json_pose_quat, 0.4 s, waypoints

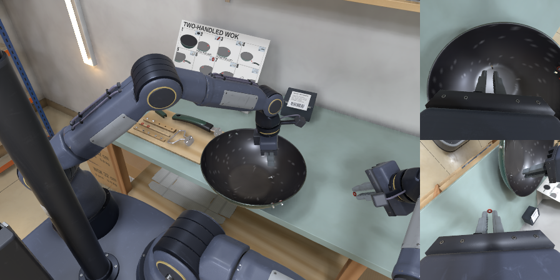R 435 -460 156, 33 47 -82, 40 72 57, 10. L 496 -206 81, 7 -18 -98, -93 -36 -1, 14. Base. Camera -153 -374 746, 63 38 -67, 52 -85 0
{"right": {"position": [0.435, -0.460, 0.156], "rotation": [0.102, 0.247, 0.921, 0.282], "gripper": 0.010}, "left": {"position": [0.496, -0.206, 0.081], "rotation": [0.052, 0.819, -0.565, 0.081], "gripper": 0.014}, "base": [0.000, 0.000, 0.000]}

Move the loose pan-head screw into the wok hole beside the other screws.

{"right": {"position": [0.435, -0.459, 0.156], "gripper": 0.008}, "left": {"position": [0.497, -0.223, 0.041], "rotation": [0.046, 0.896, -0.429, 0.105], "gripper": 0.013}}
